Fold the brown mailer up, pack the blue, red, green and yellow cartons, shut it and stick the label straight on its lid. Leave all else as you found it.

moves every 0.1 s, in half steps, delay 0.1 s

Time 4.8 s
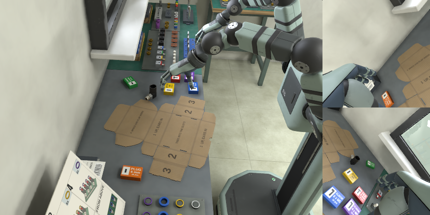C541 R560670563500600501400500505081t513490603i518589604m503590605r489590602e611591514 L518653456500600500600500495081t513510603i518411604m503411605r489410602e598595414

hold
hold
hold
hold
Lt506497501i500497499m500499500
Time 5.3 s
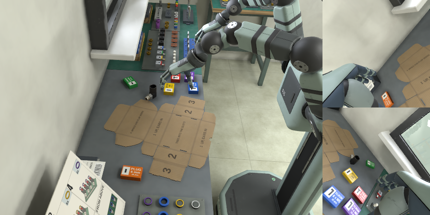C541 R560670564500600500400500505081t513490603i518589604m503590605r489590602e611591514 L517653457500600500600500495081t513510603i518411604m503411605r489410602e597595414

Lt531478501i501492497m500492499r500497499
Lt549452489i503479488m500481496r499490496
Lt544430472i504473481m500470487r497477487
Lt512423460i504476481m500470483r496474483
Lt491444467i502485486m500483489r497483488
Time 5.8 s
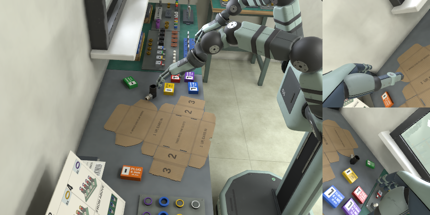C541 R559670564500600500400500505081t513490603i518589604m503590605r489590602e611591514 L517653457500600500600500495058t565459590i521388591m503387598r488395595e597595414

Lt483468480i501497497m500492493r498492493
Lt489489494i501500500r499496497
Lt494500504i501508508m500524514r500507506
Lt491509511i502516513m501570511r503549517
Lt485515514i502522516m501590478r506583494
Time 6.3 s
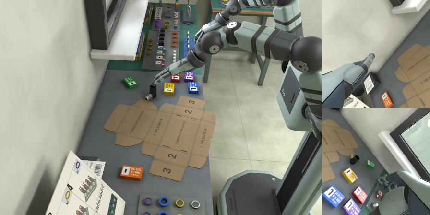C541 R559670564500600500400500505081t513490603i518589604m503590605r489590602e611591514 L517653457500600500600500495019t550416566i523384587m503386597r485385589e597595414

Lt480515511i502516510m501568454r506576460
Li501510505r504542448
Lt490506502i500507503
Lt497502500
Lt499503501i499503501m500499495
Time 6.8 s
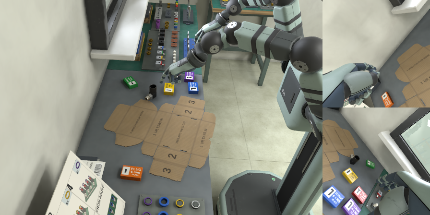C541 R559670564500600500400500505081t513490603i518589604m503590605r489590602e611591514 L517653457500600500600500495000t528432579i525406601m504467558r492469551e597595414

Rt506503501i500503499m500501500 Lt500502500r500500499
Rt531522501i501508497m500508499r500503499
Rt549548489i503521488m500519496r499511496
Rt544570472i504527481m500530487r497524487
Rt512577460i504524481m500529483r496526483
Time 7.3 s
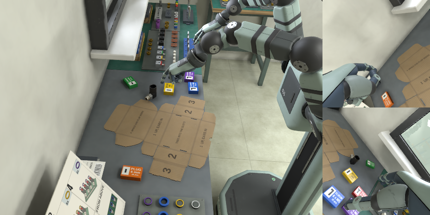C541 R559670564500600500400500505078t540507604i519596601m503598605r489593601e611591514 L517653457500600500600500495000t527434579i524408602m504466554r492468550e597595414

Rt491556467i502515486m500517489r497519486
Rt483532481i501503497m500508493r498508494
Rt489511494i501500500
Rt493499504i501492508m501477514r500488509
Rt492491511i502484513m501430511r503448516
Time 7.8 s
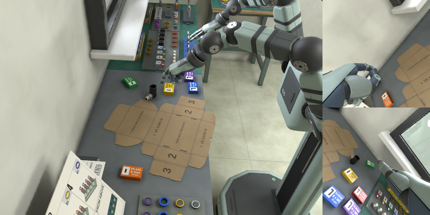C541 R559670564500600500400500505025t551585564i523619584m503625589r485619585e611591514 L517653457500600500600500495000t527434579i524408602m504466554r492469550e597595414

Rt485485514i501478516m501410478r506417491
Rt480485511i502484510m501432454r506426458
Rt484489506i501490505r504460451
Rt491496500i500493503
Rt498497500
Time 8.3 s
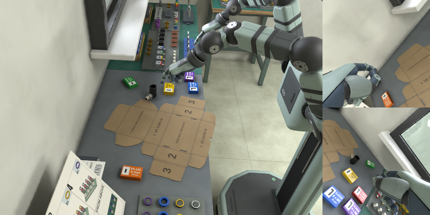C541 R559670564500600500400500505000t529568579i525596600m505533560r492531557e611591514 L517653457500600500600500495000t527434579i524408602m504466554r492468550e597595414

Rm500501495r500501495
Rt500498501 L493524487498508498500
Rt500499501 L481562470497522494500
Rt499499500m500500499 L473588459497530490500
L469594454497532488500
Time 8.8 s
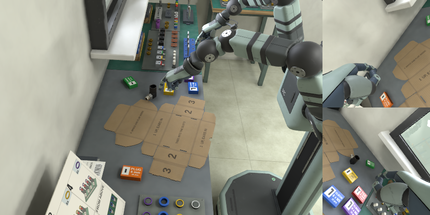C541 R560670564500600500400500505000t528566579i524592602m505534554r492532550e611591514 L515662453503600498599497485000t527434579i524408602m504466554r492469550e594597411

L469592456495534489500
L473592457495534489500
L473592459495532489500
L471592456495532489500
L471594456495532489500
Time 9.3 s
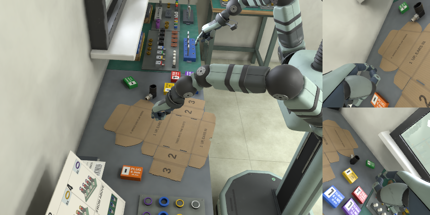C541 R560670564500600500400500505000t527565579i524592602m505534554r492532550e611591514 L506687442512599491589485456000t527434579i524408602m504466554r492469550e582609403

L471594456497532490500
L471592458497534490500
L473592459495534491500
L481568470497524494500
L494532485
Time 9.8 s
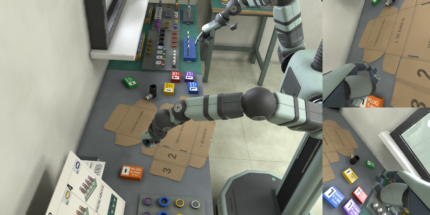C541 R559670564500600500400500505000t527565579i524592602m505534554r492532550e611591514 L499712430518597482570475433000t527434579i524408602m504466554r492468550e570628403

L500502498500502500500
L504496500
hold
R500502500
R498508500500500498500
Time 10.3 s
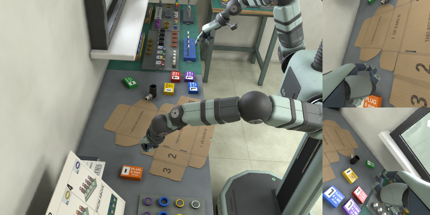C541 R560670564500600500400500505000t527565579i524592602m505534554r492532550e611591514 L498714429518597482568474431000t527434579i524408602m504466554r492469550e569632404

R496518500501498494500e491504511
R494530499501496492500e490504519
R492542499501494490500e483506524
R488554497501494488500e479510528
R485564492502492484500e476512533
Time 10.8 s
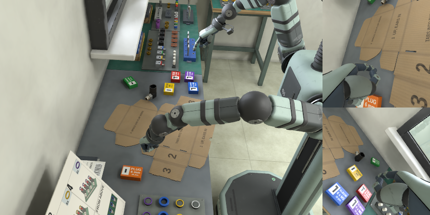C541 R558678564507600501400507502000t527565579i524592602m505534554r492532550e609592517 L498714429518597482568474431000t527434579i524408602m504466554r492468550e569632404

R482572486502490484500e473516539
R480576482502488484500e471518543
R481580476502486484500e470522547
R480580467504484484500e470524549
R476576461503484488500e472528551
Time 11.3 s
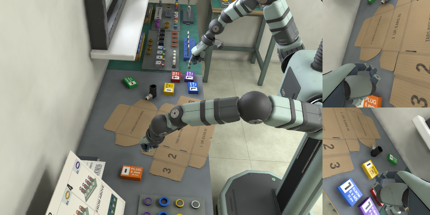C541 R552699559522597504403522491000t527565579i524592602m505534554r492532550e603596528 L498714429518597482568474431000t527434579i524408602m504466554r492469550e569632404

R475568453501484490500e474532553
R474560449501486492500e476534554
R472550446501488494500e476536554
R470540444500488498500e480538554
R470526446500490500500e484540552
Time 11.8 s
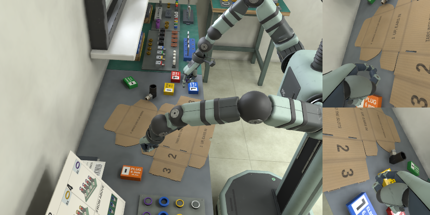C541 R545715547529595509407531479000t527565579i524592602m505534554r492532550e596604542 L498714429518597482568474431000t527434579i524408602m504466554r492469550e569632404

R470512450500494502500e486540551
R473500457500496502500e490540549
R474490463500498504500e493540547
R475484471498502504500e495538544
R478476481498504504500e498536538
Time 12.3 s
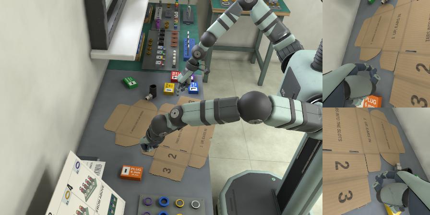C541 R537717535527596509408529475000t527565579i524592602m505534554r492532550e594613556 L498714429518597482568474431000t527434579i524408602m504466554r492469550e569632404

R483472490498504504500e502534536
R486472496500504502500e503530530
R490472501500506502500e501526526
R494474503498506502500e503522523
R495476507498506502500e504518519
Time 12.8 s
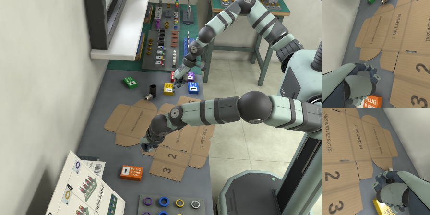C541 R532710533526596507406526479000t527565579i524592602m505534554r492532550e595621565 L498714429518597482568474431000t527434579i524408602m504466554r492469550e569632404

R499482508500504500500e501516512
R502486504500504500500e499512508
R502492502
hold
hold
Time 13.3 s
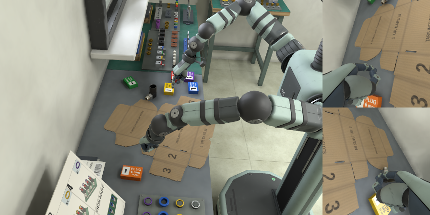C541 R532707535526597505405526482000t527565579i524592602m505534554r492532550e596625569 L498714429518597482568474431000t527434579i524408602m504466554r492469550e569632404

hold
R502498498
hold
R502496496
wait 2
R504498500
hold
R502504500 L502504500
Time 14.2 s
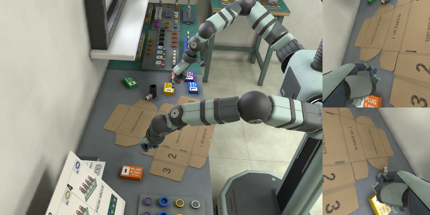C541 R532707535526597505405526482000t527565579i524592602m505534554r492532550e596624569 L498714429518597482568474431000t527434579i524408602m504466554r492469550e569632404

R500530500 L504530498
R498560500 L504558498
R498576502 L502560498
R498574502 L502544500
R502558500 L504526500
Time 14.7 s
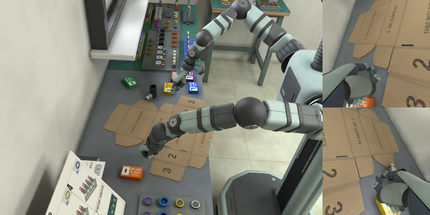C541 R531719535526596505405526482000t527565579i524592602m505534554r492532550e593629569 L498725429519597482568474432000t527434579i524408602m504466554r492469550e567637404

R502538498 L504518498
R502524498
R502520500 L502502498
hold
hold
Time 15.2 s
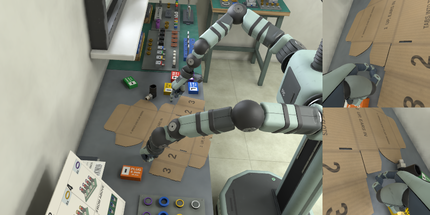C541 R531729535526597505405526482000t527565579i524592602m505534554r492532550e590635568 L498728429518597482568474431000t527434579i524408602m504466554r492469550e566640404

R502498498
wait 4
L504496498
hold
L504498498
hold
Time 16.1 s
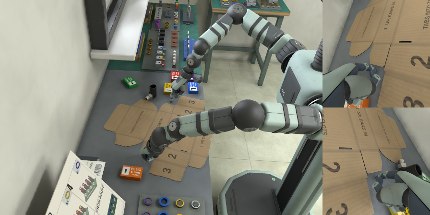C541 R531729535526597505405526482000t527565579i524592602m505534554r492532550e590635568 L498728429518597482568474431000t527434579i524408602m504466554r492469550e566640404

hold
L502500500
L502504500
L502508500
L502498498
L504498498
hold
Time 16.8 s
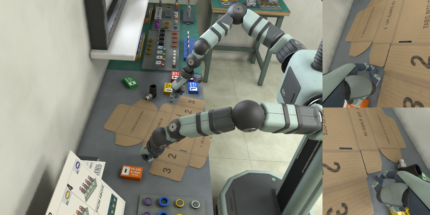C541 R531729535525597505405526482000t527565579i524592602m505534554r492532550e590635568 L498729429518597482568475431000t527434579i524408602m504466554r492468550e566640404

hold
hold
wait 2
R502500500
R502504500
R502508498
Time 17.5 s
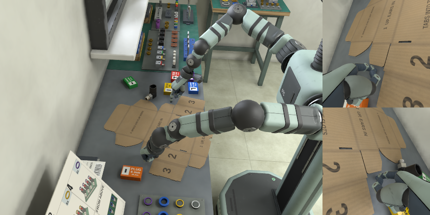C541 R531729535525597505405526482000t527565579i524592602m505534554r492532550e590635568 L498729429518597482568474431000t527434579i524408602m504466554r492468550e566640404

R502498500
R504498500
hold
hold
hold
hold
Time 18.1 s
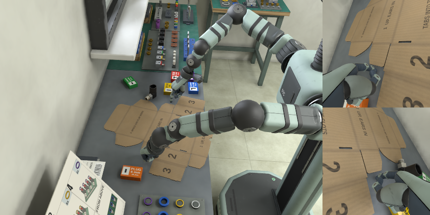C541 R531729535525597505405526482000t527565579i524592602m505534554r492532550e590635568 L498729429518597482568474431000t527434579i524408602m504466554r492468550e566640404

R499498490 L503498506
R496498483 L504498515
R496498481 L506498519
R494498483500498500500 L508498515500498500500
R484498484500492500500 L514498500500492500500i501500500
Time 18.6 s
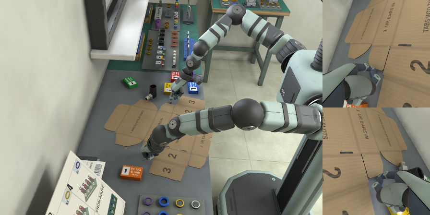C541 R530729533526597505405526482000t527565579i523591602m505534554r492532550e588635566 L499728432518597482568474432000t527434579i523409602m504466554r492469550e566640406

R472498483498486500500 L520498486500488500500
R466500482498482500500i503504499 L523498478500486500500
R466500482500482500500i504506497 L523500476500484500500
R466500480500482500500i504508497 L525500479502484500500i504497499
R464500480500482500500i505509496 L525498479502484500500
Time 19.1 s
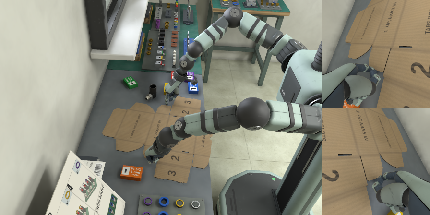C541 R522729530525596508408526471000t527565579i521586604m505534554r492532550e584636561 L504728428520597484577474441000t527434579i522411603m504466554r492469550e568636402

R464500480498480500500i505507497 L524498481500486498500i505496499
R468500480498482500500i506508497 L524498483500486498500
R481500490500488502500i506508497 L516500486i506494498
R496500502i507510497 L508500487502498500500
R501500512i506510496 L502500484i506495498
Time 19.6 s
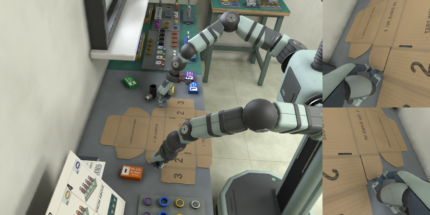C541 R515729528523597511412526460000t527565579i523588603m505534554r492532550e580638555 L508728422522596486583474451000t527434579i524409603m504466554r492468550e571632396

R502500516i505509496 L502500484i504495498
Ri503508496 L501498488i503495498
Ri500502500 Li502497498
Ri498499501 Li498500500
Li498504501
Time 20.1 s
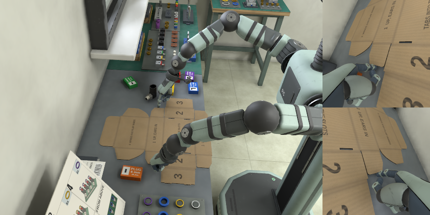C541 R515729530523597511412526459000t527565579i528599599m505534554r492532550e580638556 L508729420522597487583474450000t527434579i529403600m504466554r492469550e571632394

Ri496495502 Li496502500
R502498502i497495502 Li497501500
R502498504 Li498500499
R502498504 Li499499498
Li499498498
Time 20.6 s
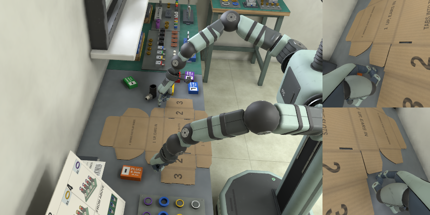C541 R515729530523597511412526459000t527565579i524593602m505534554r492532550e581638556 L508728420522597487583474450000t527434579i524410604m504466554r492468550e571632394

Li499498497
Li500499499
hold
R502490486 L502500500
R501472460
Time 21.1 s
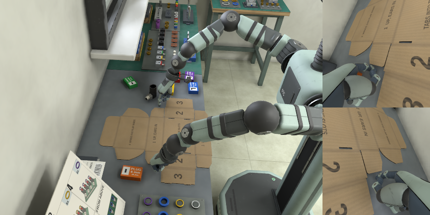C541 R515729530523597511412526459000t527565579i524592602m505534554r492532550e581638557 L508729420522597487583474450000t527434579i524407601m504466554r492469550e571632394

R500468434
R499482419 L502500498
R498496415e475510451
R498502413
R500506428
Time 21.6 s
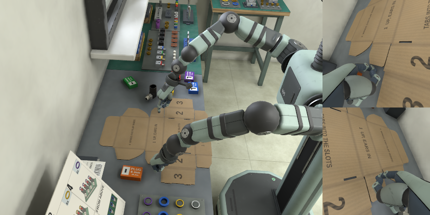C541 R514724512523597511412526459000t527565579i524592602m505534554r492532550e577636548 L508729420522597487583474450000t527434579i524408602m504466554r492469550e571632394

R502512450
R501518474498500500500
R501520490
R502516500 Li499500501
hold
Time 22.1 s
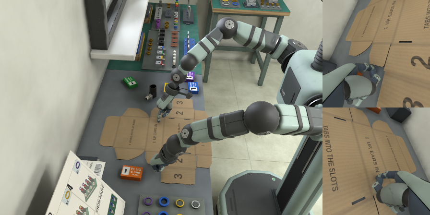C541 R513728502523597511412526459000t527565579i524591602m505534554r492532550e574639540 L508729419522597487583474450000t527434579i524408602m504466554r492468550e571632394

Ri500501500
Ri500501500 Li500501500
Li500502500
R504510502 L502500504
R504518502i500502499 L501502512i499500500
R506522503 L502502518500502500500
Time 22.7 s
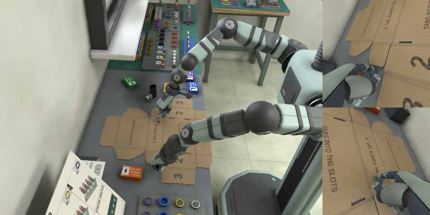C541 R513728502522597510412524459000t527565579i524591603m505534554r492532550e574639541 L508729420522597487583474450000t527434579i524409602m504466554r492469550e571632394

L501502522i501499500
Ri501504499 L500502520
L500502518
L500500514i503498499
R506520505505500493500i502506498 L503498512
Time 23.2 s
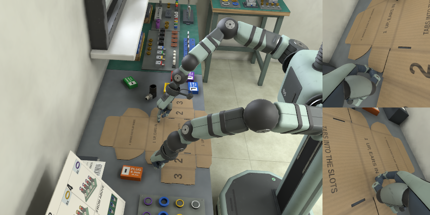C541 R513728502520598509412522459000t527565579i523590603m505534554r492532550e574640541 L508728423521597487583475451000t527434579i520412604m504466554r492468550e570632396

L501496510i505496498
L501490510i506494497
L503482512i507494498
Ri502507497 L502476514i508492497
L502474518i509492497
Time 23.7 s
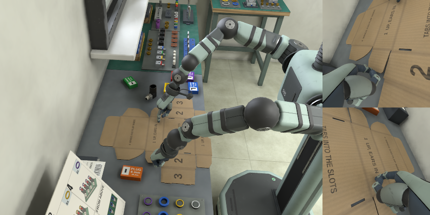C541 R513728502520598509411522459000t527565579i524589603m505534554r492532550e574640541 L509726424522597487583474451000t527434579i519412603m504466554r492468550e571631397

Ri502507497 L501472524i510491497
Ri502509496 L503470530i510491496
L504470537i511490496
Ri502509496 L503474543i512489495
L504480549
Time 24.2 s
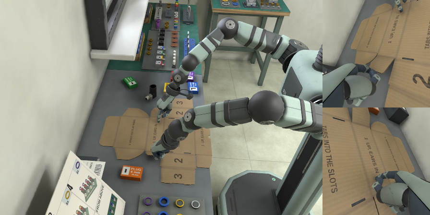C541 R513729502520597509411522459000t527565579i524590602m505534554r492532550e574640541 L509718427521597487584475452000t527434579i519413603m504466554r492469550e572626398

L506488555i513488495
Ri502507497 L501488546498502498500i508496497
L501494546i506497497
Ri500507498 L503506547i504498498
L505520545i501498499
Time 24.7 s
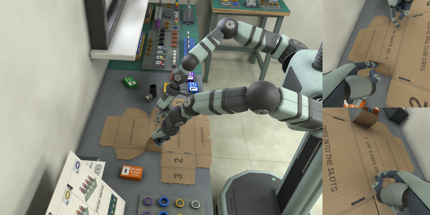C541 R513729502520597509412522459000t527565579i525591602m505534554r492532550e574640541 L509715441522597486583474450000t527434579i534402598m504466554r492469550e572624405

L503530541i499499500
Ri500509497 L500536532i497502501
Ri500510496 L499536526i496502501
L500534520i496502502e489528509
Ri501510495 L501530512i496504502
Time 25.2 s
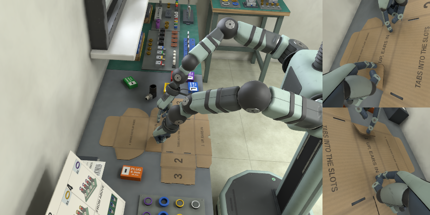C541 R513729502520597509412522459000t527565579i525594602m505534554r492532550e574640541 L510723450522597486583474450000t527434579i531402599m504466554r492469550e569629412

L500522504i497504502
Ri500505497 Li497505502
Ri500502499 Li497503502
Ri500500499 Li496503502
Li496504502
R504502517i500499500 L502512496i495505502
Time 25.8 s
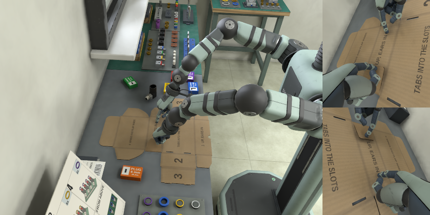C541 R514729502521597509412523459000t527565579i525600599m505534554r492532550e574640541 L510726452521597487583475450000t527434579i528405601m504466554r492469550e568632412

R507476543i499495503 L502518496i495505502
R505464575i499492504 L505522494i495504502
R507476599i499493503 Li494503501
R506496603i500496502
R504508591i500498501 Li494503501
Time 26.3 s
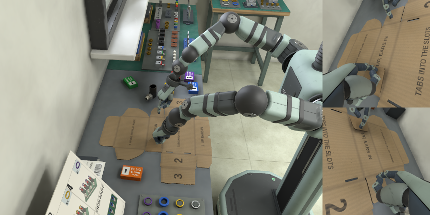C541 R515724516523597511412525459000t527565579i524594601m505534554r492532550e578636549 L509726452520597489583478449000t527434579i526408602m504466554r492468550e567633412

R501514564e512516534 Li494503501
R501524530 Li494502501
R500524504
R499514488
R498502480
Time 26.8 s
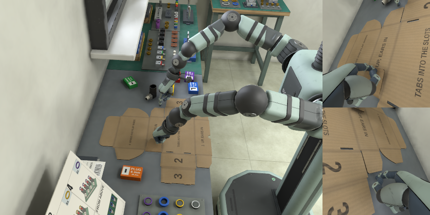C541 R516729530524597511412526459000t527565579i524592602m505534554r492532550e580639557 L509726453519598489583478448000t527434579i524409602m504466554r492468550e568633411

R499502478
R498502480
R500502484
R500502484i502502499
R501498488i503503499
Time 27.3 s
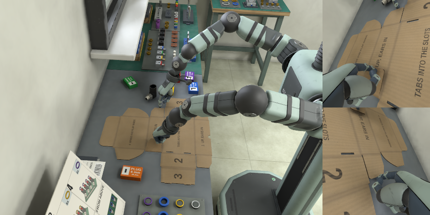C541 R515729527523597511412525460000t527565579i521590603m505534554r492532550e579639555 L510726453519598489583478448000t527434579i524409602m504466554r492469550e568633411

R501496490i504504498
R499490490i504505498 Li495501501
R499484488
R500476486i505506498 Li495500501
R500472482
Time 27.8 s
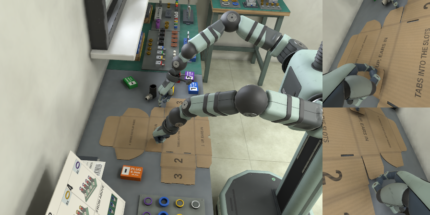C541 R515727526524597511412526461000t527565579i520590603m505534554r492532550e580638554 L509726453519598489583478448000t527434579i524409603m504466554r492469550e568633411

R499470476i506505498
R497470470i507506498 Li496500500
R498472466i508507497 Li496499500
R499474460i509508497
R498478451i510508497 Li496499499
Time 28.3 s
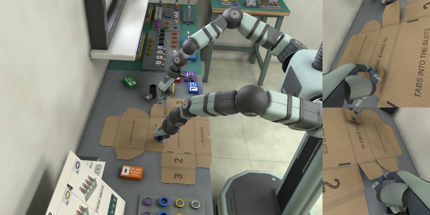C541 R515720523523597511411525461000t527565579i519589603m505534554r492532550e580633553 L510726453519598489583478448000t527434579i523409603m504466554r492469550e568633411

R498486445i511509496 Li496499499
R496490449i508505497 Li496499499
R497496453 Li495498499
R498506451i503502499
R497520453i500499500
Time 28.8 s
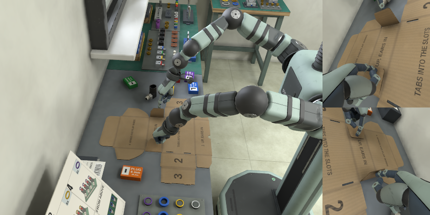C541 R515716511523597511412526460000t527565579i531598599m505534554r492532550e578631546 L510726452519598490583478448000t527434579i525408602m504466554r492469550e568633411

R497530457i498497501 Li495499499
R498536466i497497501
R497536471i497499500
R498534480i498499501 Li494500500
R499532488i498499500e491526493
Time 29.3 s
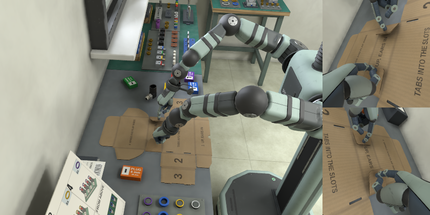C541 R514723501523597511412526459000t527565579i529595600m505534554r492532550e575635539 L510726452519598490583478448000t527434579i525408601m504466554r492468550e568633411

R499522494 Li494500500
Ri499497501
Ri498499501 Li494501500
Ri498498502
Ri497498501
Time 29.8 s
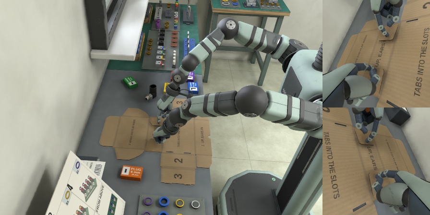C541 R514727499522597510412525459000t527565579i527593601m505534554r492532550e573639538 L510727453519598489583478448000t527434579i524408601m504466554r492469550e567633411

R513486506i497498501 L512498483i495500501
R535450514i497498501 L531462477i497501501
R559426515 L548430469i497503502
R589434510 L567422459i503500501
R606462504i501501500 L577448446i505500500
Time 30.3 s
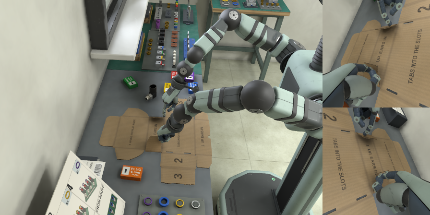C541 R522717501523597511412526459000t527565579i523591602m505534554r492532550e578630544 L516718447522597487583475450000t527434579i518408602m504466554r492469550e571625407

R607486498e529478542 L578480435
R605502494e524488535 L576500430
R608508492e521490527 L578504431
R601520494 L582502431
R587540496 L582502431
